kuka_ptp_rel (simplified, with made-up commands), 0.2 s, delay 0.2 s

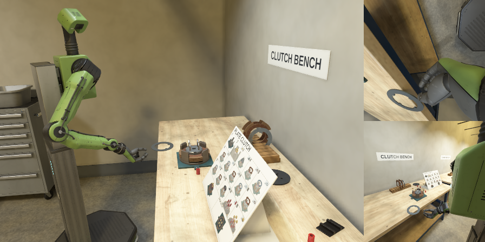R joints -47 19 114 -13 -163, 298 -253 1, 100 7 0, 0 1 -100, 13, tips 15 33 125, 23 61 126, 7 61 125, -10 40 66. Torso joints 805. Base. Camera -281 -1542 646, 52 79 -32, 83 -56 -5

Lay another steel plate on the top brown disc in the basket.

PTP_REL {A1 1.78, A2 -1.02, A3 -0.06, A4 -1.80, A5 -0.37}
GRIP(12.0)
